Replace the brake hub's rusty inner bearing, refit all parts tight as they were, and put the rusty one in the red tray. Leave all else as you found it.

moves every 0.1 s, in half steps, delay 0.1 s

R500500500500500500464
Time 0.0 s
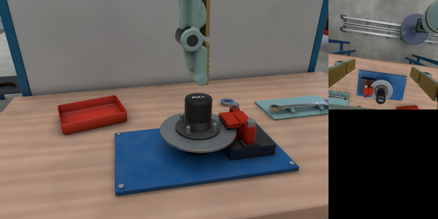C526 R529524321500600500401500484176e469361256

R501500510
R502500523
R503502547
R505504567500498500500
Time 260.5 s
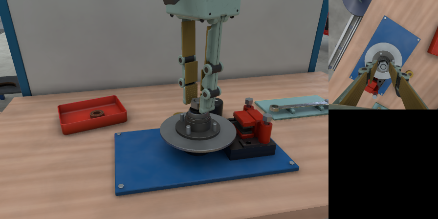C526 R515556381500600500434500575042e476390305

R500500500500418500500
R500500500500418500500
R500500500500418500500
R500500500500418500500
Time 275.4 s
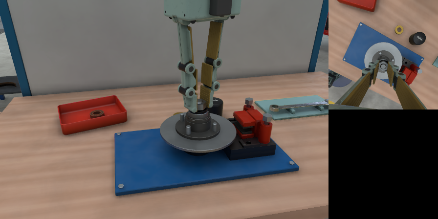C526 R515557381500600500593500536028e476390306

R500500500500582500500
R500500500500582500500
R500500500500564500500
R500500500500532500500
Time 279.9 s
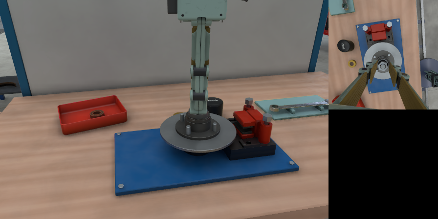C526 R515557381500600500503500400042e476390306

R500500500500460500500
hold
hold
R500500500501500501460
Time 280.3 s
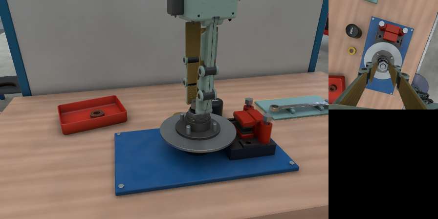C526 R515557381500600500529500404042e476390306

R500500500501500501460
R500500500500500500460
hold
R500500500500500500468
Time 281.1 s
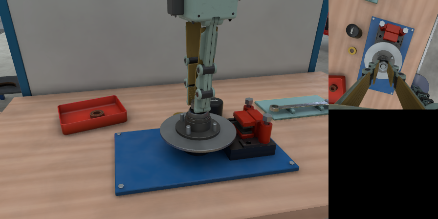C526 R515557381500600500529500404028e476390306

R500500500500524500500
R500500500500556500500
R501500499500576500500
R501500499500580500500
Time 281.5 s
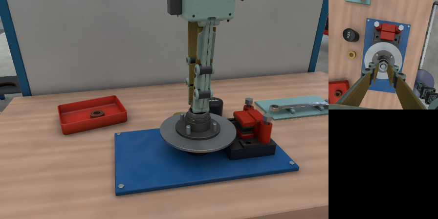C526 R515557381500600500502500400028e476390306

R501500499500580500500
R500500500500580500500
R501500499500580500500
R500500497500580500500
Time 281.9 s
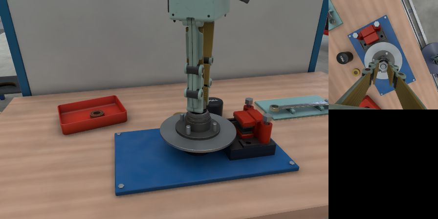C526 R515557381500600500445500417028e476390306

R500500497500580500500
R500500497500582500500
R500500497500580500500
R500500497500580500500
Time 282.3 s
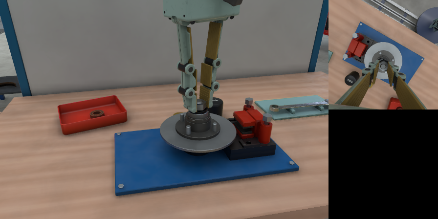C526 R515557381500600500407500463028e476390306

R500500497500580500500
R500500497500580500500
R500500497500580500500
R500500497500582500500
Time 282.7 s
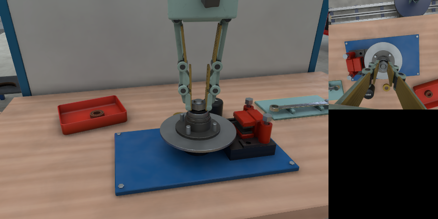C526 R515557381500600500403500522028e476390306

R500500497500582500500
R500500497500580500500
R499500499500574500500
R499500499500564500500
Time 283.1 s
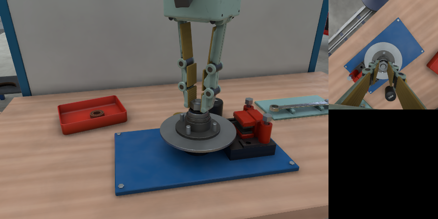C526 R515557381500600500432500574028e476390306

R499500499500556500500
R499500499500554500500
R499500499500554500500
R499500499500554500500
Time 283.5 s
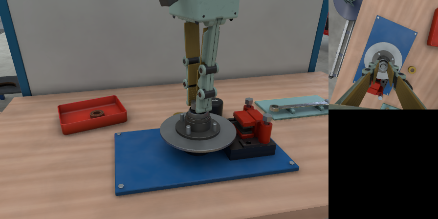C526 R515557381500600500470500595028e476390306

R499500499500556500500
R499500499500556500500
R499500499500554500500
R499500499500554500500
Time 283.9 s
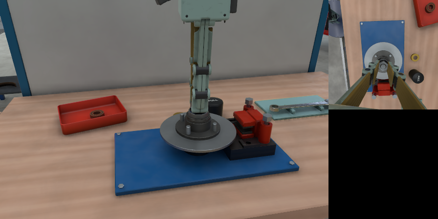C526 R515557381500600500511500599028e476390306

R499500499500554500500
R499500499500554500500
R499498499500554500500
R499498499500556500500
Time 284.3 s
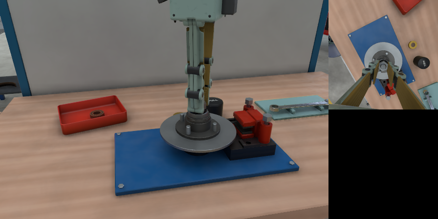C526 R515557381500600500550500587028e476390306

R499498499500556500500
R499498499500554500500
R499498499500554500500
R499498499500554500500
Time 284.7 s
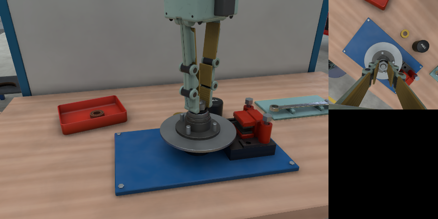C526 R515557381500600500581500559028e476390306

R499498499500554500500
R499498499500554500500
R500498500500554500500
R500498500500556500500
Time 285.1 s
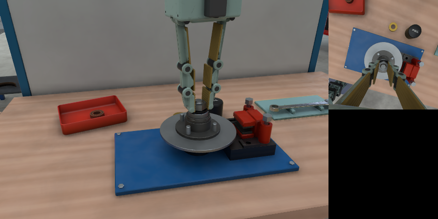C526 R515557381500600500598500522028e476390306

R500498500500556500500
R500498500500554500500
R500498500500542500500
R500498500500520500500
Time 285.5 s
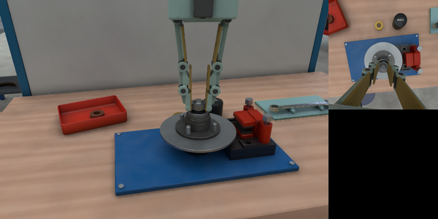C526 R515557381500600500598500482028e476390306

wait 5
R500496500
hold
hold
R500496500500500500514
hold
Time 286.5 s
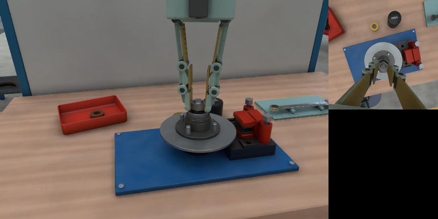C526 R515557381500600500597500477028e476390306

hold
hold
R500502500500482500500
R500500500500450500500
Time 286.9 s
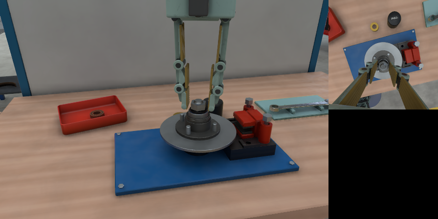C526 R515557381500600500598500478042e476390306

R500500500500426500500
R500500500500420500500
R500500500500420500500
R500500500500418500500
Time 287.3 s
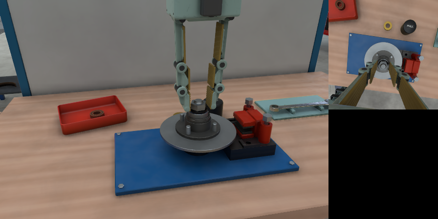C526 R515557381500600500595500531042e476390306

R500500500500418500500
R500500500500420500500
R500500500500420500500
R500500500500418500500
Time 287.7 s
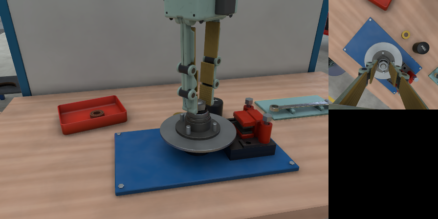C526 R515557381500600500560500580042e476390306

R500500500500420500500
R500500500500420500500
R500500500500420500500
R500500500500420500500
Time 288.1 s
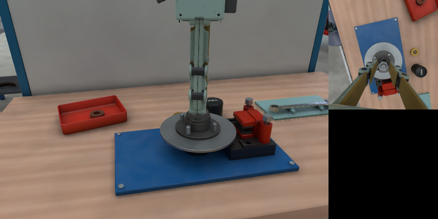C526 R515557381500600500503500600042e476390306

R500500500500418500500
R500500500500420500500
R500500500500420500500
R500500500500420500500
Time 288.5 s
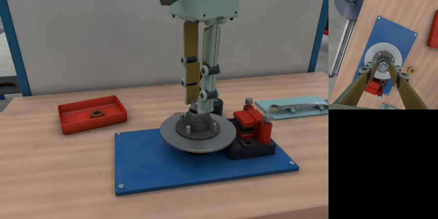C526 R515557381500600500446500584042e476390306

R500500500500420500500
R500500500500420500500
R500500500500418500500
R500500500500418500500
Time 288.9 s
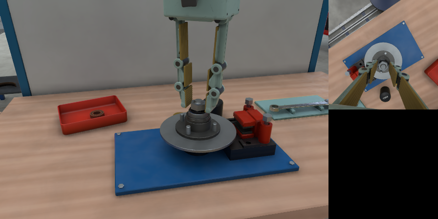C526 R515557381500600500407500538042e476390306

R500500500500420500500
R500500500499420499500
R500500500500420500500
R499500501500420500500
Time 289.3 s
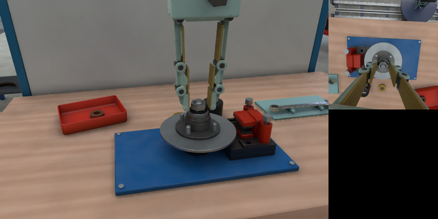C526 R515557381500600500403500478042e476390306

R500500500500420500500
R500500500500424500500
R500500500500452500500
hold
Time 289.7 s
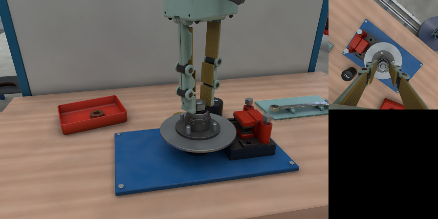C526 R515557381500600500430500429042e476390306

hold
hold
hold
hold
hold
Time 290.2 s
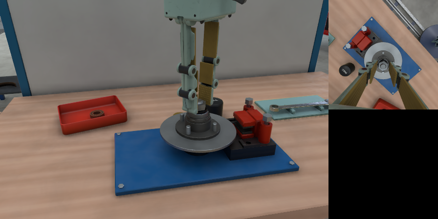C526 R515557381500600500431500427042e476390306

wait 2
R500502500500500500460
R500502500500500500460
R500500500500500500460
R500498500500500500465
hold
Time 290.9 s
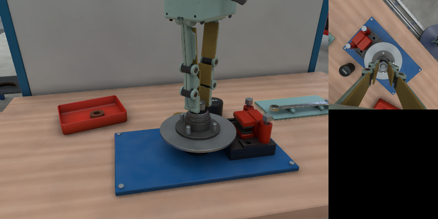C526 R515557381500600500431500427029e476390306

hold
hold
hold
R499498499500512500500
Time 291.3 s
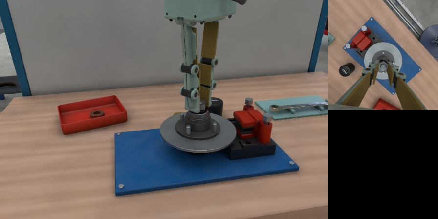C526 R515557381500600500431500427028e476390306

R499498499500534500500
R499498499500550500500
R499500499500556500500
R499500499500556500500
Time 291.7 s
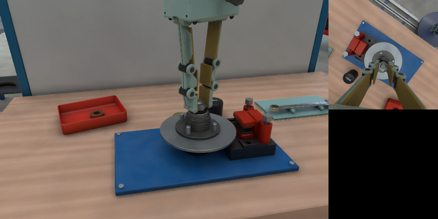C526 R515557381500600500412500453028e476390306

R499500499500556500500
R499500499500558500500
R499500499500558500500
R499500499500556500500
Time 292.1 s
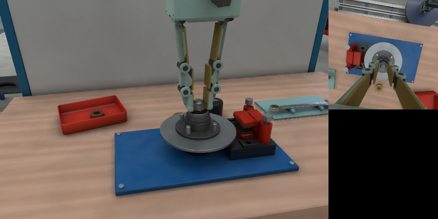C526 R515557381500600500400500493028e476390306

R499500499500556500500
R499500499500556500500
R499500499500556500500
R499500499500556500500
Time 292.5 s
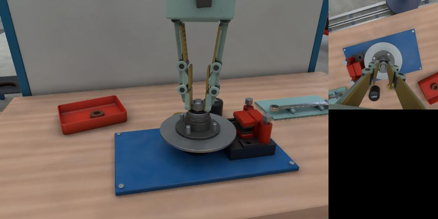C526 R515557381500600500406500534028e476390306

R499500499500558500500
R499500499500558500500
R499500499500556500500
R499500499500556500500
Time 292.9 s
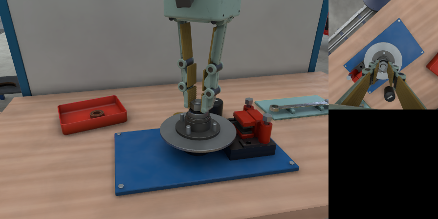C526 R515557381500600500428500569028e476390306

R499500499500556500500
R499500499500556500500
R499500499500558500500
R499500499500558500500
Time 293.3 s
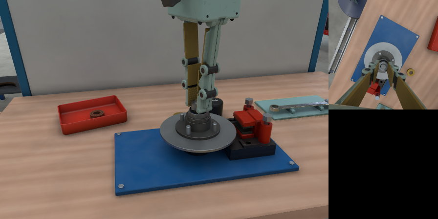C526 R515557381500600500462500593028e476390306

R499500499500556500500
R499500499500556500500
R499500499500556500500
R499500499500556500500
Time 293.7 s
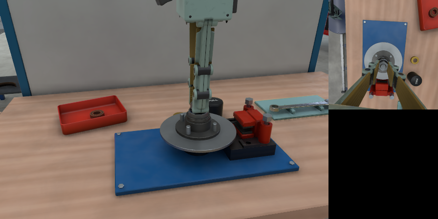C526 R515557381500600500503500600028e476390306

R499500499500558500500
R499500499500558500500
R499500499500558500500
R500500500500500500500
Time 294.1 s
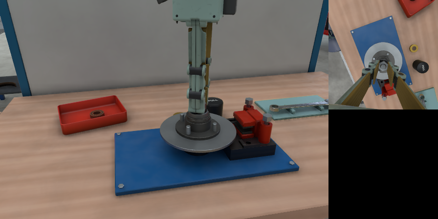C526 R515557381500600500535500594029e476390306

hold
hold
hold
hold
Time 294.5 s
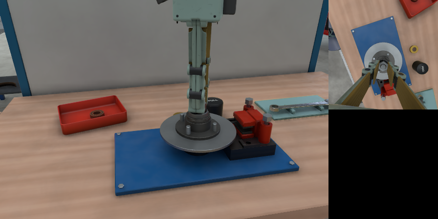C526 R515557381500600500529500596028e476390306

hold
R500500500500508500500
R500500500500514500500
hold
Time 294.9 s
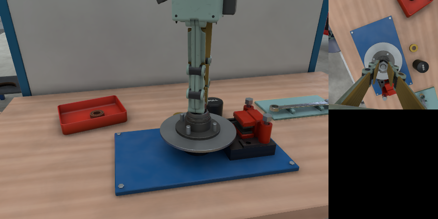C526 R515557381500600500532500595028e476390306

R501500499500510500500
hold
hold
R500500500500510500517
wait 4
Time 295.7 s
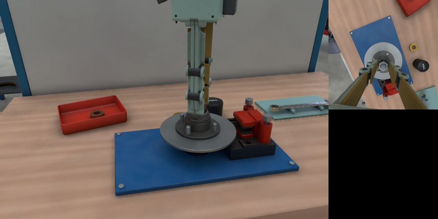C526 R515557381500600500535500594046e476390306

hold
R500484500
R500454500
R497440517500500500512
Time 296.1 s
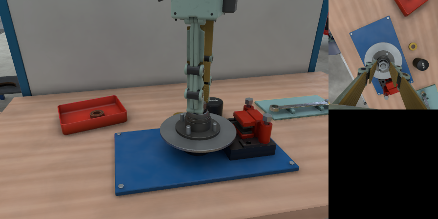C526 R515553381500600500536500593045e475388304

R493454548
R487480577
R484494594
R482504598
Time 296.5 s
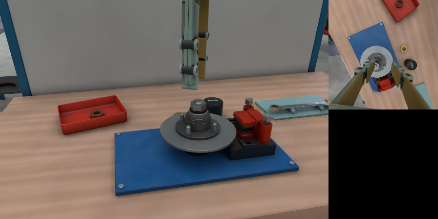C526 R512546395500600500536500593058e472391309

R482516601
R486532593
R486556582
R489580565
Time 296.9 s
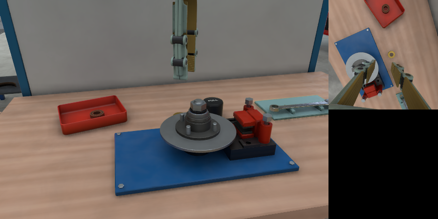C526 R509552414500600498536502593057e472404323

R491592546
R495596530
R498592515
R500576508
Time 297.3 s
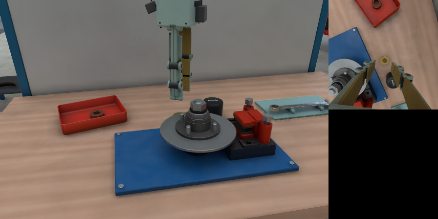C526 R508571422500600498536502593057e474417334

R500554503
R499530499
R500512500
hold
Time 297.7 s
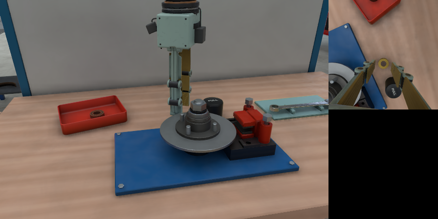C526 R508579422500600500536500593058e475421336

hold
R500512500
R501522501
R500532503
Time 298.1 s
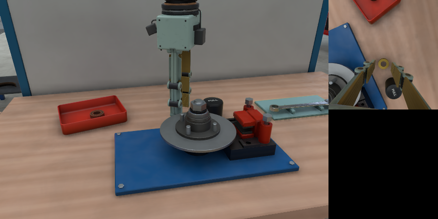C526 R508581422500600500536500593057e475422337

R500528500
R500518500
R500506500
hold
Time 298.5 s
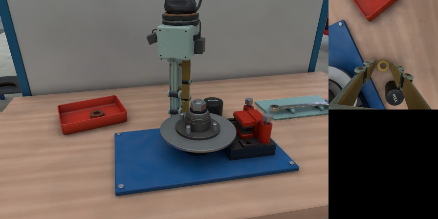C526 R508585422500600500536500593057e475425338

R500500500500500500480
hold
hold
hold
hold
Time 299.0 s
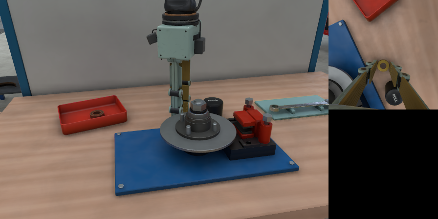C526 R508585422500600500536500593041e475425338

hold
R500498500500500500496
R500492500
R500482500
R500470500
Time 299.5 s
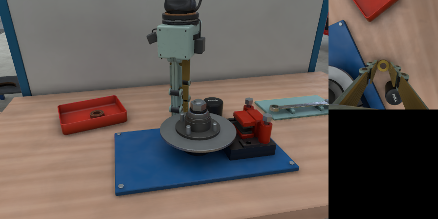C526 R508584422500600500536500593040e475423338

R500458497
R502438496
R502418493
R502406485
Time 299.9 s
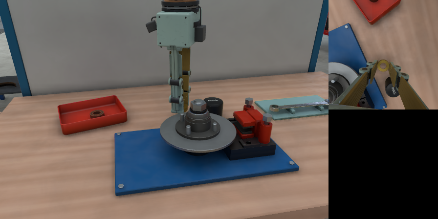C526 R508573422500600501536499593040e474416333

R505406476
R507410461
R507418446
R511438427
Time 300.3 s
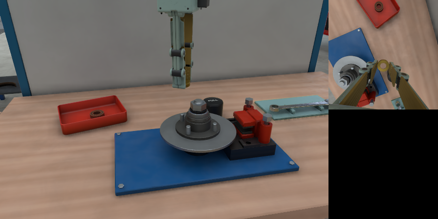C526 R509553415501600501536499593040e472402321

R514458413
R517482404
R518496402
R514506407
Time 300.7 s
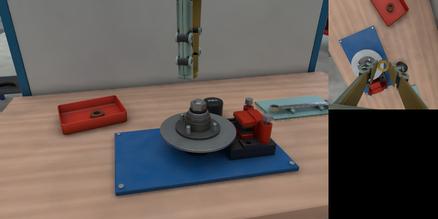C526 R512546397500600502536498593040e472390307

R513510417
R510518444
R507522469
R500516489
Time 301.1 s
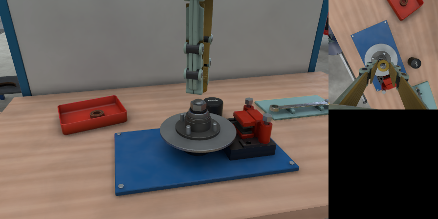C526 R515548382500600501536499593040e474386302

R500506497
hold
hold
R499506499
